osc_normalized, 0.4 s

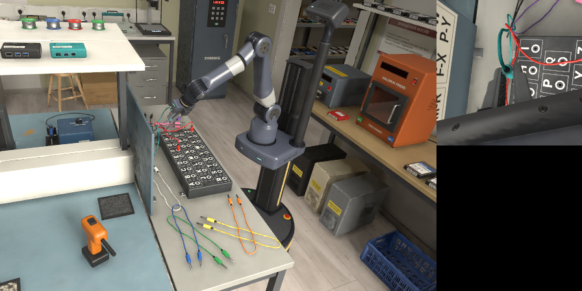R 500 -228 189, 13 -58 -80, -99 0 -15, 12. Base. Camera 1418 873 924, -65 -56 -52, -70 70 12

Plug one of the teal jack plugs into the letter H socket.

[-0.098, -0.012, -0.335, -0.172, 0.160, 0.180, 1.00, 0.000, 0.000, 0.000]
